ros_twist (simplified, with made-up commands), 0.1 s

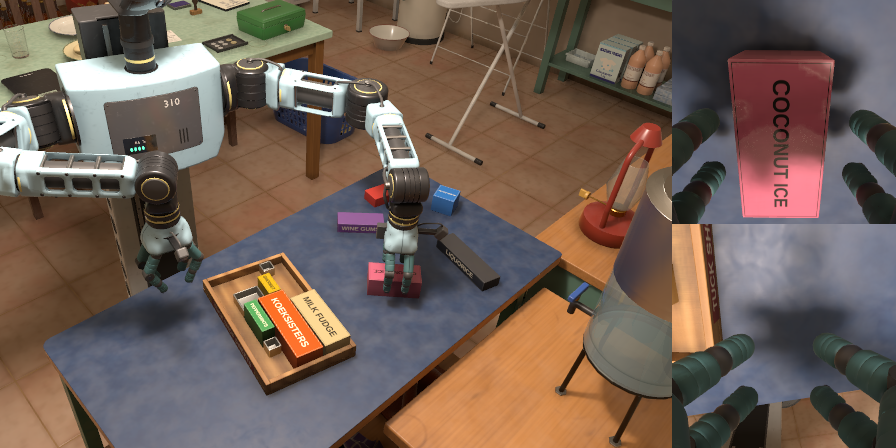R 440 -78 116, 0 0 -100, 8 -100 0, 33, tips 19 -25 130, 19 25 131, -19 25 131, -19 -25 131. L 557 353 50, 0 0 -100, 86 -52 0, 75, tips 19 46 131, 19 -46 131, -19 -46 131, -19 46 131. Base. Camera 1299 -245 913, -67 40 -62, 48 88 5

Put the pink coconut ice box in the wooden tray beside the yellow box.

right_twist: {linear: {x: 0.000, y: 0.000, z: 0.000}, angular: {x: 0.00, y: 0.00, z: 0.00}}
right_gripper: {position: 0.033}
right_thumb: {thumb_x: 0.000, thumb_y: 0.000, thumb_z: 0.000}
right_index: {index_x: 0.000, index_y: 0.000, index_z: 0.000}
right_middle: {middle_x: 0.000, middle_y: 0.000, middle_z: 0.000}
right_ring: {ring_x: 0.000, ring_y: 0.000, ring_z: 0.000}
left_twist: {linear: {x: 0.000, y: 0.000, z: 0.000}, angular: {x: 0.00, y: 0.00, z: 0.00}}
left_gripper: {position: 0.076}
left_thumb: {thumb_x: 0.000, thumb_y: 0.000, thumb_z: 0.000}
left_index: {index_x: 0.000, index_y: 0.000, index_z: 0.000}
left_middle: {middle_x: 0.000, middle_y: 0.000, middle_z: 0.000}
left_ring: {ring_x: 0.000, ring_y: 0.000, ring_z: 0.000}
cmd_vel: {linear: {x: 0.000, y: 0.000}, angular: {z: 0.00}}
